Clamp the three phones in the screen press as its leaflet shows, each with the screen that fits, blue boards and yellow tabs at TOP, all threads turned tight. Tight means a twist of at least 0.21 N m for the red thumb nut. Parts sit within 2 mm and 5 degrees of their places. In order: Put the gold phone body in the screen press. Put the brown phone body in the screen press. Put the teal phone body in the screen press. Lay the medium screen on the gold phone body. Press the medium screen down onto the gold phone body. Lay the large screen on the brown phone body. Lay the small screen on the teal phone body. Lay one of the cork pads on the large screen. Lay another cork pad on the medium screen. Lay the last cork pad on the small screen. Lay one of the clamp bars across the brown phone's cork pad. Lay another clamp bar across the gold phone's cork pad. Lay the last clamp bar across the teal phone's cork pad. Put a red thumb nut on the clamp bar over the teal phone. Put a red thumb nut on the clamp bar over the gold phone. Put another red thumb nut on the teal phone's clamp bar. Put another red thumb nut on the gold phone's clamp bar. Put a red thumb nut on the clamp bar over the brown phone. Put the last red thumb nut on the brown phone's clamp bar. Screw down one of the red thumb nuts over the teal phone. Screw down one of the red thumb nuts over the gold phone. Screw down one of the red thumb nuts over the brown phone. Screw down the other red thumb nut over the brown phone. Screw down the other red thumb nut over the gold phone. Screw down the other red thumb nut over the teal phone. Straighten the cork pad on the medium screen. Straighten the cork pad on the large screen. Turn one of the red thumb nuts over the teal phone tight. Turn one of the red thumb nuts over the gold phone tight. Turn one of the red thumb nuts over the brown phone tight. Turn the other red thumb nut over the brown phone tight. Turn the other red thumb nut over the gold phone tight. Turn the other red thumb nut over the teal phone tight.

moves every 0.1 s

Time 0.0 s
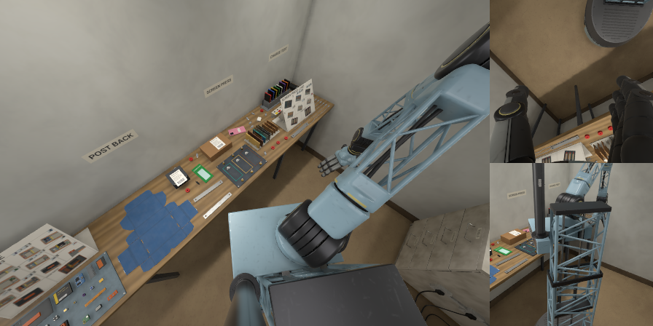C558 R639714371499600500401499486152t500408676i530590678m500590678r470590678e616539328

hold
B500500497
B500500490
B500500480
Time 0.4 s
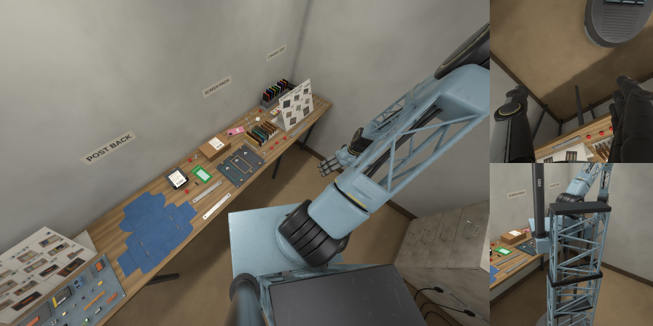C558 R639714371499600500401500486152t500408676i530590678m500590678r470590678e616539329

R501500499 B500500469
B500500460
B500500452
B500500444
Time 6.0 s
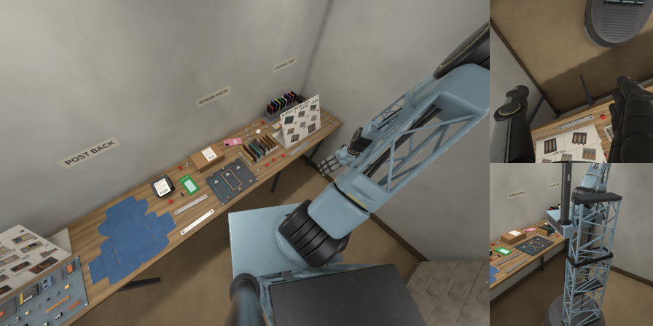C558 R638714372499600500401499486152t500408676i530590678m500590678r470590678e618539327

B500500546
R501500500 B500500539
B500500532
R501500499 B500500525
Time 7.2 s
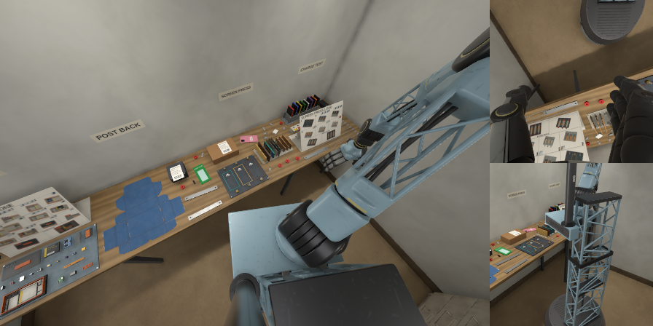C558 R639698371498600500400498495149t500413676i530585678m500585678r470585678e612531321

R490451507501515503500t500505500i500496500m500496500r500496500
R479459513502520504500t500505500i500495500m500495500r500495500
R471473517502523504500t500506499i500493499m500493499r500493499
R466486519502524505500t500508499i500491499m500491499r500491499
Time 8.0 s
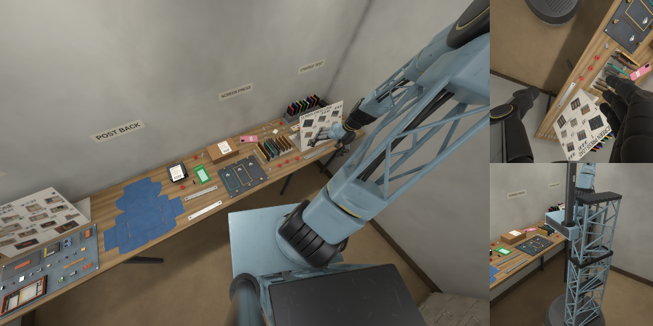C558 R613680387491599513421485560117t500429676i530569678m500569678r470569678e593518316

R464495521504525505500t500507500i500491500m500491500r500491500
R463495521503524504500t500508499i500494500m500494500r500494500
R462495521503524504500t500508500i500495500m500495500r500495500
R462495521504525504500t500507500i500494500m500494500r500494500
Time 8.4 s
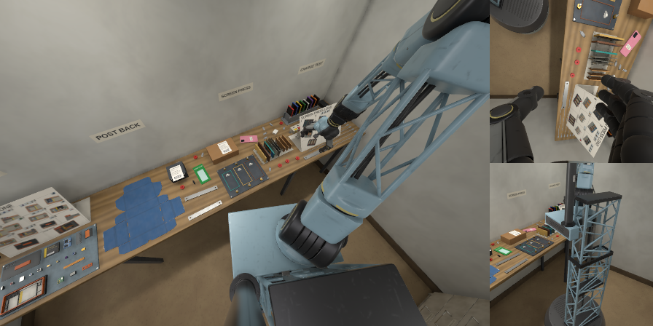C558 R597678396492598520450478584101t500437676i530562678m500562678r470562678e583515319

R465495520504524504500t500507500i500491500m500491500r500491500
R465495519504523503500t500507500i500489500m500489500r500489500
R468495517504521502500t500507500i500489500m500489500r500489500e474496505
R472496515504518500500t500507500i500495500m500495500r500495500e476497504
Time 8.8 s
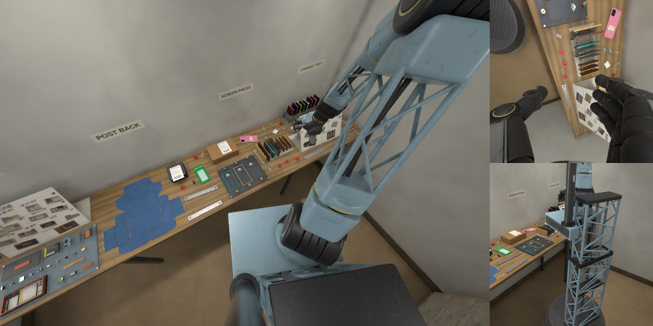C558 R582676404496596528482472594082t500444676i530549678m500549678r470549678e571514322

R476496514503516500500t500507500i500495500m500495500r500495500e476498505
R479497512503514500500t500508500i500495500m500495500r500495500e475499505
R482498510502511499500t500504500i500495500m500495500r500495500e475499505
R484498508502510499500t500505500i500495500m500495500r500495500e475500505
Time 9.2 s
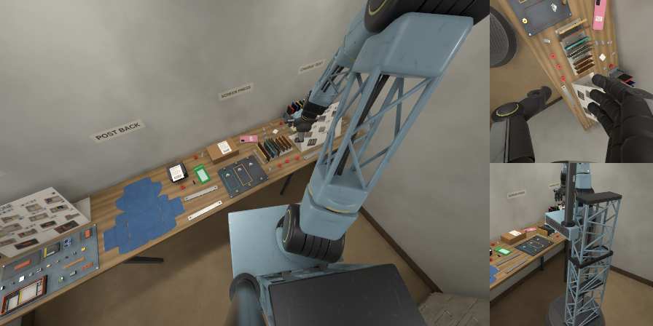C558 R574675409503595531500469595070t500451676i530545678m500545678r470545678e560513324

R485498508502510499500t500505500e474500505
R485498508502510499500t500502500i500499500m500499500r500499500
R485498509502510499500t500509499i500495500m500495500r500495500
R485498509502510499500t500502500i500497500m500497500r500497500
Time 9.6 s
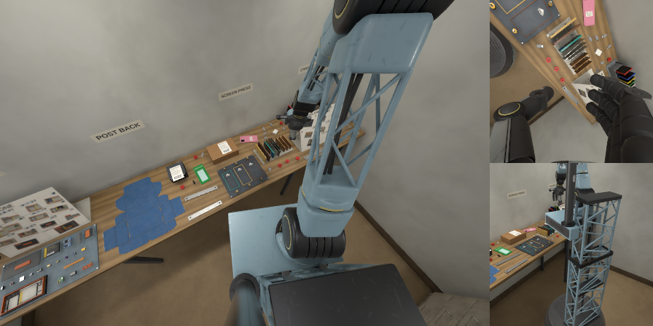C558 R567674413509594533515466593061t500457676i530541678m500541678r470541678e548513326

R485498508502510499500t500505500i500496500m500496500r500496500e471503503
R485498508502509499500t500506499i500497499m500497499r500497499
R486498508502509499500t500501500i500499500m500499500r500499500
R485498508502510499500t500503500i500497500m500497500r500497500e467505502
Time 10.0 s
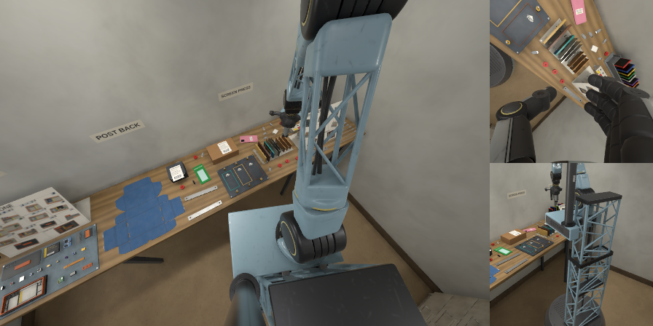C558 R561673417515593534528463589055t500460676i530538678m500538678r470538678e535514327

R483498509502511499500t500504500i500496500m500496500r500496500e466506502
R483498509502511499500i500495500m500495500r500495500e465507502
R484497510502511498500t500505499i500498500m500498500r500498500e466507501
R483498510502512498500t500501500e466509501
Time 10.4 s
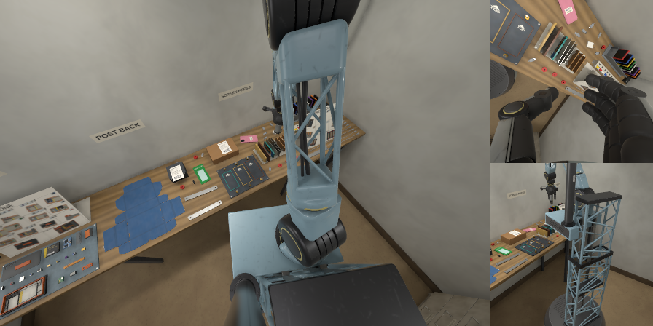C558 R554672421522592533541460582046t500464675i530534678m500534678r470534678e522517328

R479497512503514499500t500503500i500497500m500497500r500497500e462511501
R476497513503516499500t500504500i500496500m500496500r500496500e460513501
R473496515503517498500i500496500m500496500r500496500e460515501
R470496517504519497500t500504500i500496500m500496500r500496500e456520501
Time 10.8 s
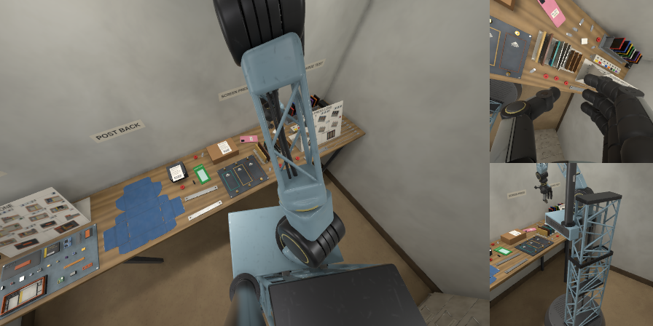C558 R543671427532590531559456567039t500468675i530530678m500530678r470530678e506522329

R467496519504522497500t500505500i500495500m500495500r500495500
R465496520504523498500t500507500i500492500m500492500r500492500
R466496520504522498500t500504500i500496500m500496500r500496500
R479497513503514498500t500504500i500496500m500496500r500496500
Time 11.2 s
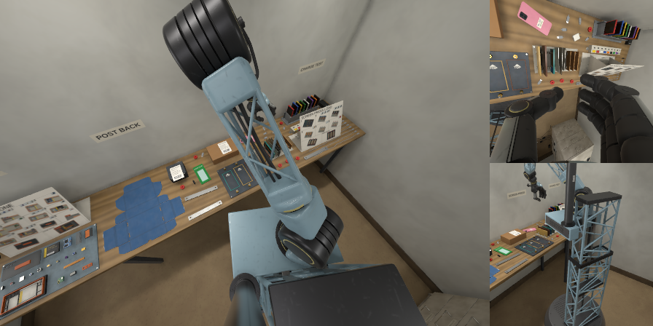C558 R529669435543587523576451542027t500473675i530524678m500524678r470524678e486534330

Rt500504500i500496500m500496500r500496500
hold
R502500499t500500501i500501500m500501500r500501500
Rt500505498i500498499m500498499r500498499
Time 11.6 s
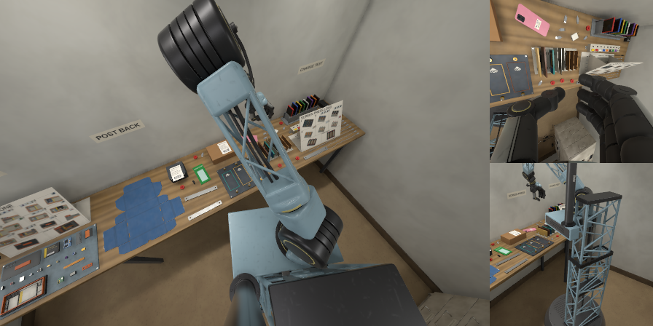C558 R529669435544587523576450541022t500476676i530522678m500522678r470522678e483536330

Rt500502500i500499500m500499500r500499500
R500502500t500503499i500498500m500498500
R501505500t500506498i500497499m500497499r500497499e501505500
R500509500t500499501i500500501m500500501r500500501e501509499
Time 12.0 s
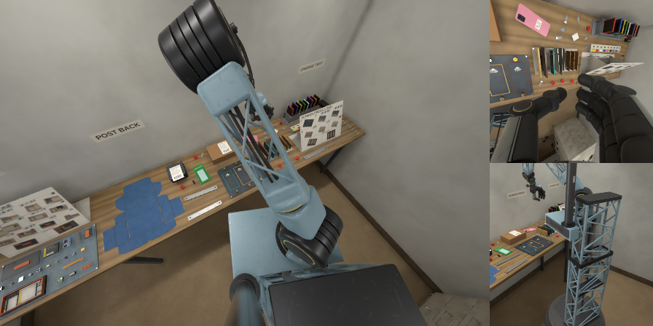C558 R529669435544587523576450541015t500481674i530519677m500519677r470519677e483535330

R500513500t500499500i500500501m500500501r500500501e501514499
R500517500t500502500i500498500m500498500r500498500e500517499
R501521500t500498501i500501500m500501500r500499500e500520500
R500524500i500501500m500501500r500501500e499522501
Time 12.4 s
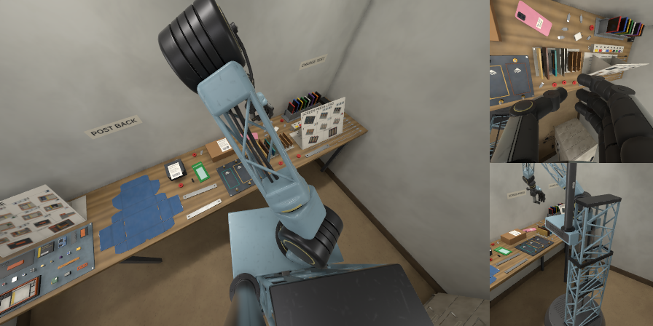C558 R529670435544587523576450541016t500480675i530519678m500519678r470519678e483535330

R500526500r500501500e498523502
R500522500e499521501
R501519500e500519500
R501519500e500519500
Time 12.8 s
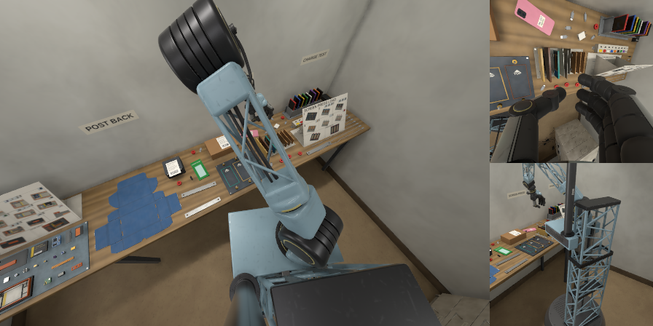C558 R529671435544587523576450541019t500478675i530520678m500520678r470519678e483537331

R500519500e500519499
R500520500e500520499
R500521500e500521500
R500520500e500520499
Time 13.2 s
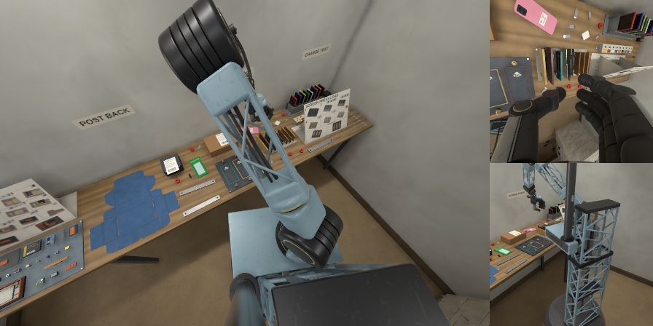C558 R529671435544587523576450541019t500478676i530520678m500520678r470519678e483536331

R500520500e500520499
R500520500e500520499
R501521500e500521500
R501520500e500520499
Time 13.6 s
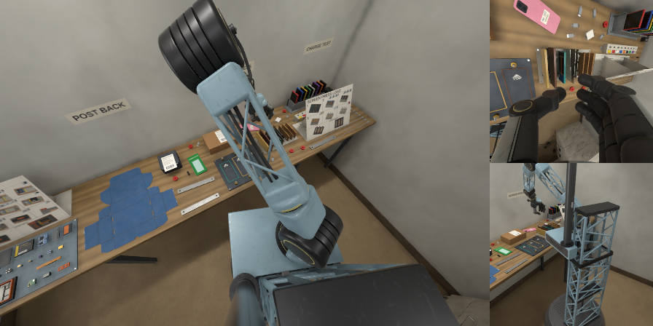C558 R529671435544587523576450541019t500478676i530520678m500520678r470519678e483536331

R500521500e500520500
R500520500e500520500
R500519500e500520499
R500520500e500520499
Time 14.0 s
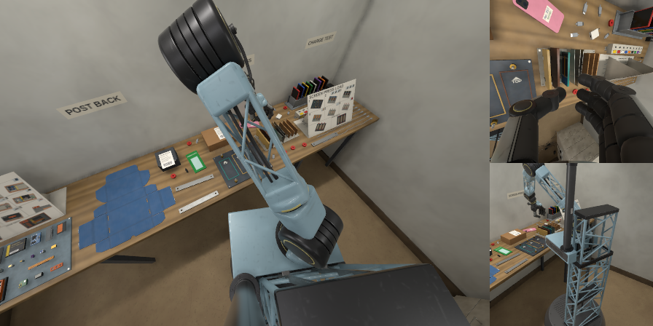C558 R529671435544587523576450541019t500478676i530520678m500520678r470519678e483536331

R500521500e500520500
R500520500e500520500
R500520500e500519499
R500519499e500519499
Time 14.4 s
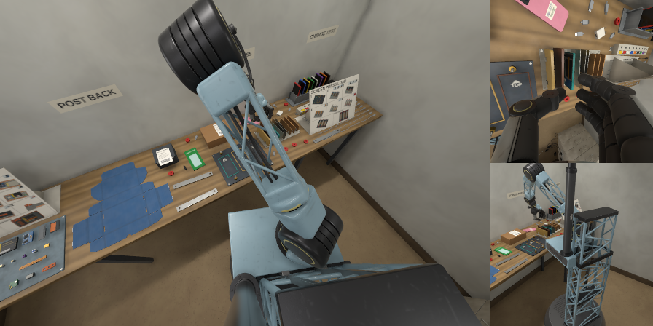C558 R529671436544587523576450541019t500478676i530520678m500520678r470519678e483536331

R501519500e500519499
R501520500e500520500
R500520500e500520500
R500520500e500520500
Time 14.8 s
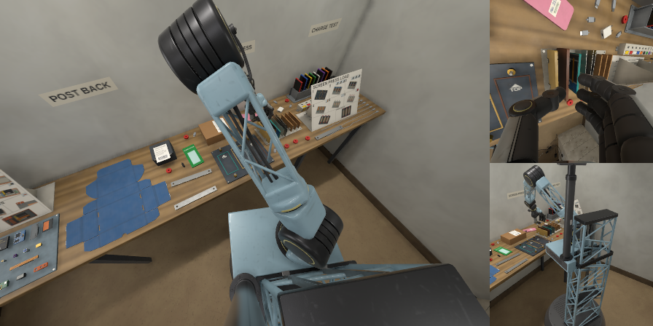C558 R529671435544587523576450541019t500478676i530520678m500520678r470519678e483537331

R500519500e500519499
R500520500e500519499
R500518500e501519499
R500515500e502517497
